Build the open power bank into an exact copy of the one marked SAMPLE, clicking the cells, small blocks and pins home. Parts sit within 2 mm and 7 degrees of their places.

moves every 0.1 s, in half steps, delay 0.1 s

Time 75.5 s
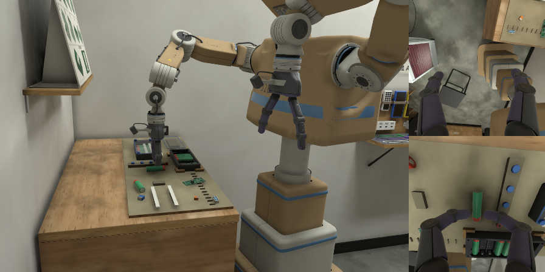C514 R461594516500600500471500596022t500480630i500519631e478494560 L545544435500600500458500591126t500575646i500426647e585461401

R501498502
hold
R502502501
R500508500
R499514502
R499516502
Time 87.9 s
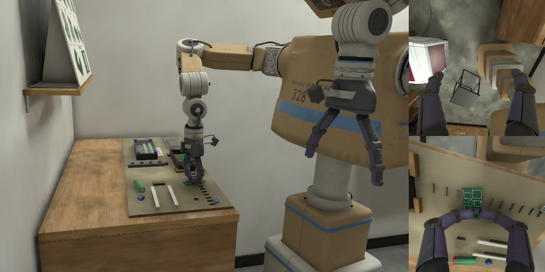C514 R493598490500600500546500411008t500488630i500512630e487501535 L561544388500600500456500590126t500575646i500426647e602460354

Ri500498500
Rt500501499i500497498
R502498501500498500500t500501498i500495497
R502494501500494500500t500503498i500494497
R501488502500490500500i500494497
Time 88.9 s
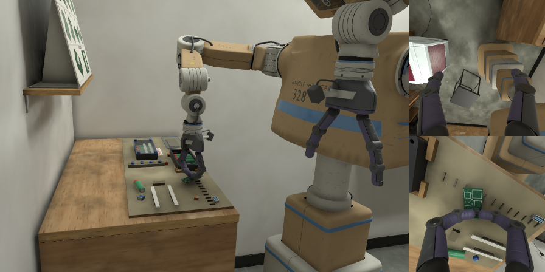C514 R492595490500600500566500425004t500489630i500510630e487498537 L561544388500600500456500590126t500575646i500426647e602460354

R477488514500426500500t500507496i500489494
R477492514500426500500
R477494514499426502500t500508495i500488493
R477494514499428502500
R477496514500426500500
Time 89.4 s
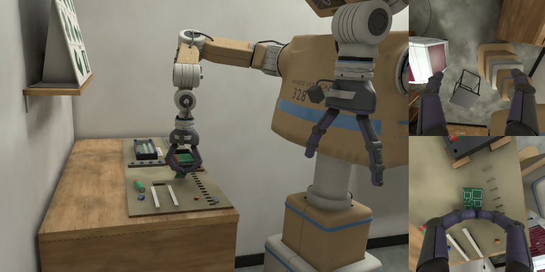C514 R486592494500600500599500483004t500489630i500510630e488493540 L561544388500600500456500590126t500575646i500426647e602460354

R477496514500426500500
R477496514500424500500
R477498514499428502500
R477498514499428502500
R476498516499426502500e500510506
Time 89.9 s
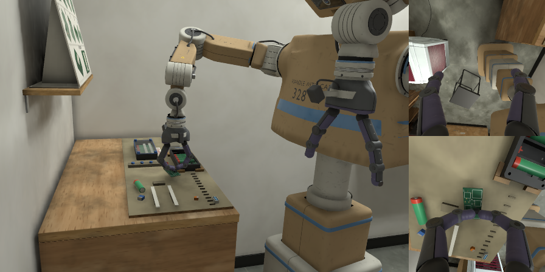C514 R478592498500600500583500556004t500489630i500510630e488491542 L561544388500600500456500590126t500575646i500426647e602460354

R477498514500426500500e499514510
R476500516500426500500
R478500512499426502500e499506502
R479502513499424502500e499510504
R479506514500426500500
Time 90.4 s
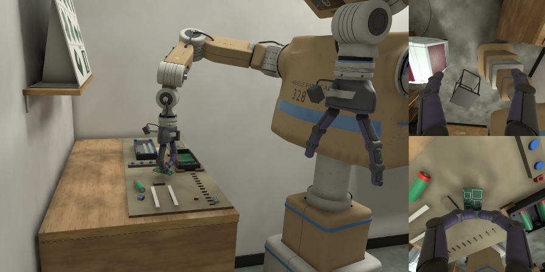C514 R471593501500600500528500596004t500489630i500510630e488493544 L561544388500600500456500590126t500575646i500426647e602460354

R484508512500438500500e498514499
R489508507499452502500e499516498
R496510505499468502500
R499510502500480500500
R502510501500490500500
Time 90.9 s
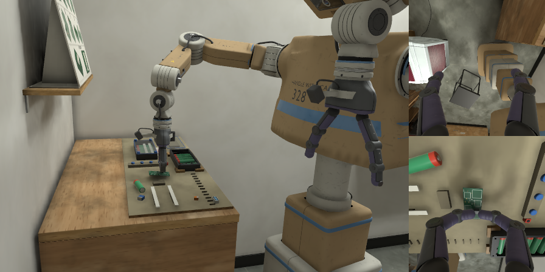C514 R467595504500600500477500597004t500489630i500510630e488496545 L561544388500600500456500590126t500575646i500426647e602461354

R504510501
R502508501
R502504501
hold
hold
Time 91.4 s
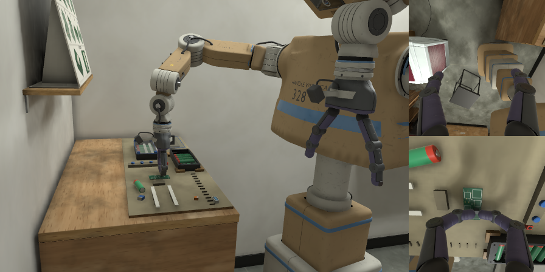C514 R467598504500600500473500596004t500489630i500510631e488497544 L561544388500600500456500590126t500575646i500426647e602460354

hold
hold
hold
R504498499
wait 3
Rt500504498i500494497
Rt500501500i500499500
R502498501t500498500i500502500
Rt500495500i500504500
Ri500504500
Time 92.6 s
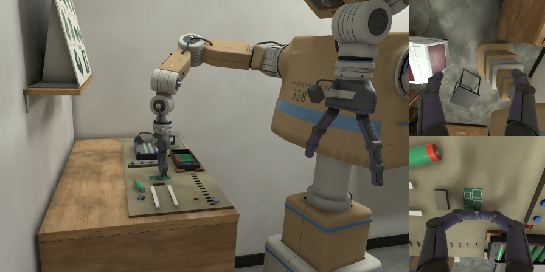C514 R467598504500600500473500596005t500488630i500510631e488497544 L561544388500600500456500590126t500575646i500426647e602460354

Rt500497500
Ri500502500
hold
R502492501t500497500i500504500
R502484501500502500500
R500474487500510500500
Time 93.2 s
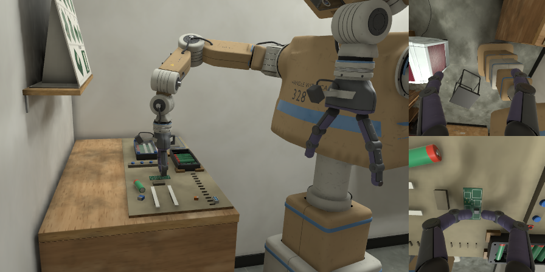C514 R467598504500600500473500596016t500483630i500516631e488497544 L561544388500600500456500590126t500575646i500426647e602460354

R497464468500520500500
R492466445502528501500
R487476421502536501500
R484484401500542500500
R484490397500544500500
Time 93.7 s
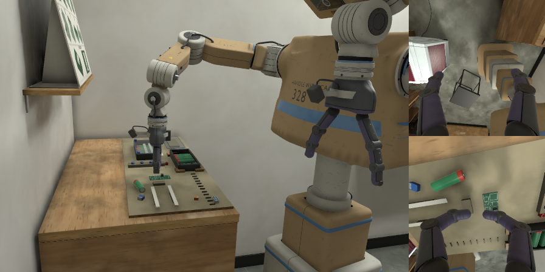C514 R465591490500600500498500600019t500482630i500518631e488495534 L561544388500600500456500590126t500575646i500426647e602460354

R483496399499544502500
R484498403499542502500
R487500421499534502500
R490502438499526502500
R493506460499520502500
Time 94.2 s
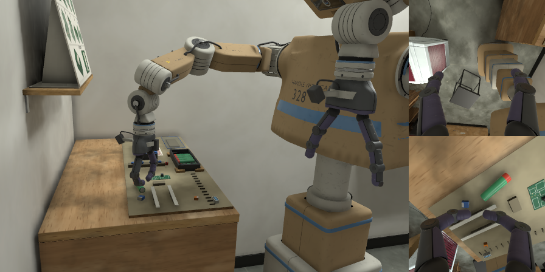C514 R460591466501600500532499595020t500482630i500518631e494501504 L561544387500600500456500590126t500575646i500426647e602460354

R496510480499512504500
R500514494
R501510502
R503506505
hold
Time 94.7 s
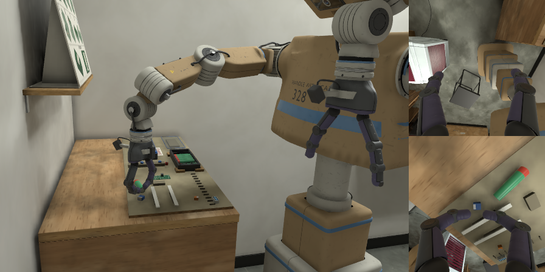C514 R459594459500600500541500591020t500482630i500518631e501508493 L561544388500600500456500590126t500575646i500426647e602460354

hold
hold
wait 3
R506496508
hold
hold
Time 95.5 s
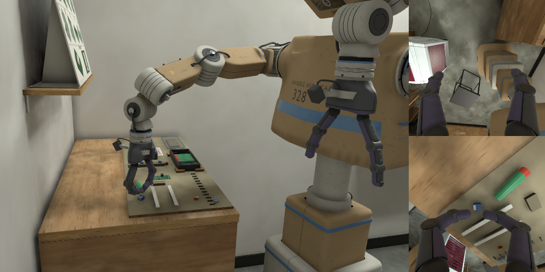C514 R459594459500600500541500591020t500482630i500518631e501508493 L561544387500600500456500590126t500575646i500426647e602460354

hold
R504498507500498500500
R502500507500494500500
R502506507500490500500
R505512506498488499500
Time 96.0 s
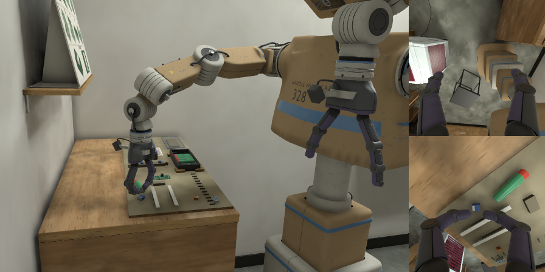C514 R459595460500600500538500592020t500482630i500518631e500508494 L561544387500600500456500590126t500575646i500426647e602460354

R505514504498492499500
R505514504
R505510504
R505506506t500507500i500495500
R503500505
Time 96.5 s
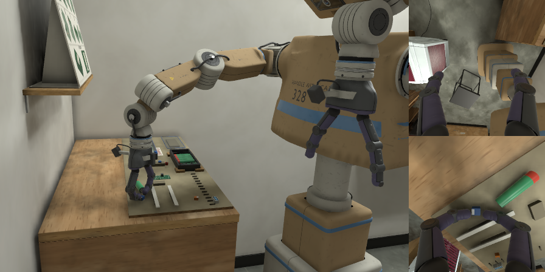C514 R459599460500600500534500594019t500482630i500518631e501511493 L561544387500600500456500590126t500575646i500426647e602460354

Ri500495500
Rt500501500
Rt500500499i500496498
Rt500501497i500494496
R505496504t500502498
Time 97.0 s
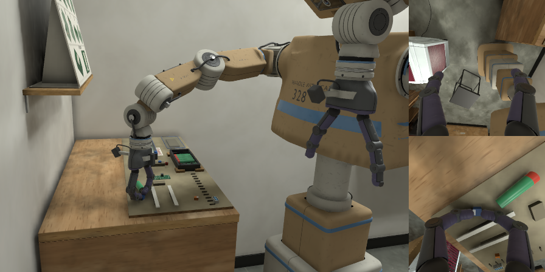C514 R459599460500600500534500594011t500487631i500514631e501511493 L561544387500600500456500590126t500575646i500426647e602460354

R505486504t500503498i500495498
R505474506500502500500t500504498i500495498
R505466512500512500500t500505498i500494498
R505466516500528500500i500493497
R506474529501548498500t500505497i500492496
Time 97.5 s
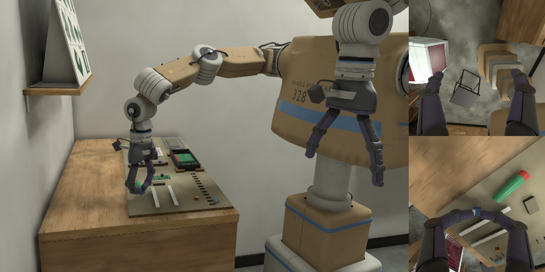C514 R458594461500600500540500592010t500487630i500513631e499507495 L561544387500600500456500590126t500575646i500426647e602460354

R506484542501564498500
R505490545500568500500e470490556
R504494547500570500500e473490554
R505496545500572500500e482490551
R507498546501572498500e483494543
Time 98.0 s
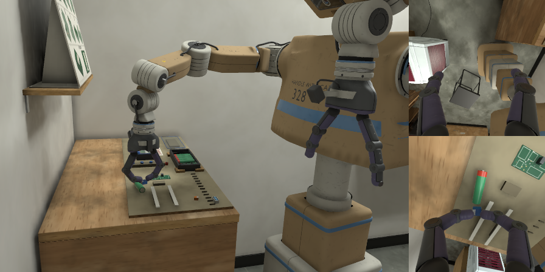C514 R459591471500600500585501553010t500487630i500513631e492503508 L561544388500600500456500590126t500575646i500426647e602460354

R505498545501570498500e490496541
R505498545501572498500e488496538
R505498545500572500500e488494540
R503496545500572500500e492496539
R504496543501570498500e494496534
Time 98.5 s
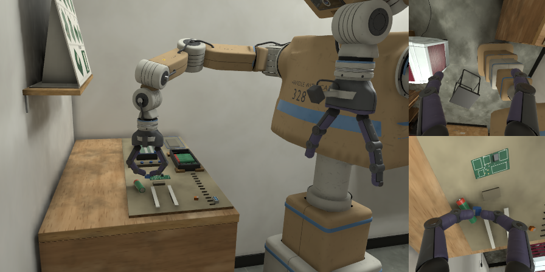C514 R459591482500600500599500489010t500487630i500513631e488501522 L561544388500600500456500590126t500575646i500426647e602460354

R504498543501570498500e496498534 Le496502501
R506498544500572500500e497494537
R504496541500570500500e498496533
R506500544501572498500e498504533
R504500543501570498500e499500531
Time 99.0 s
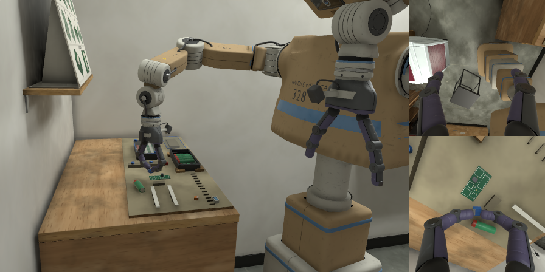C514 R460591493500600500572500430010t500487630i500513631e487500534 L561544388500600500456500590126t500575646i500426647e602460354

R503502539500562500500e499500529
R503502530500552500500
R504504520500538500500
R502506513500526500500
R503508505500514500500
